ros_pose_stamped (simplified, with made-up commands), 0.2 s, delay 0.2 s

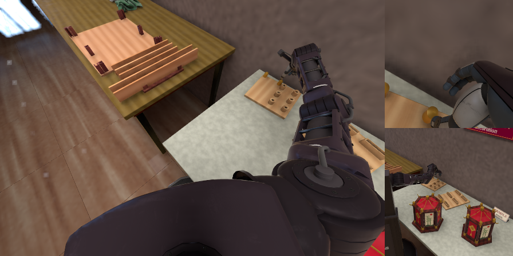R 550 -601 76, 15 -3 -99, 40 -91 9, 41, tips 13 12 104, 20 66 105, 6 66 105, -8 34 55, -18 33 50. Base. Camera 114 -17 532, 46 -10 -88, -21 -98 0
pose: {position: {x: 0.5503, y: -0.6007, z: 0.0760}, orientation: {x: 0.975, y: 0.207, z: 0.069, w: 0.029}}
gripper: {position: 0.0406}
thumb: {thumb_x: 0.0127, thumb_y: 0.0125, thumb_z: 0.1039}
index: {index_x: 0.0202, index_y: 0.0658, index_z: 0.1051}
middle: {middle_x: 0.0058, middle_y: 0.0656, middle_z: 0.1051}
ring: {ring_x: -0.0084, ring_y: 0.0337, ring_z: 0.0555}
little: {little_x: -0.0181, little_y: 0.0326, little_z: 0.0498}
base: {forward: 0.0000, left: 0.0000, turn_left: 0.000}

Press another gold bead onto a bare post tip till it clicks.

pose: {position: {x: 0.5498, y: -0.6004, z: 0.0720}, orientation: {x: 0.975, y: 0.207, z: 0.069, w: 0.029}}
gripper: {position: 0.0381}
thumb: {thumb_x: 0.0127, thumb_y: 0.0150, thumb_z: 0.1039}
index: {index_x: 0.0202, index_y: 0.0633, index_z: 0.1051}
middle: {middle_x: 0.0058, middle_y: 0.0632, middle_z: 0.1051}
ring: {ring_x: -0.0085, ring_y: 0.0338, ring_z: 0.0549}
little: {little_x: -0.0179, little_y: 0.0326, little_z: 0.0498}
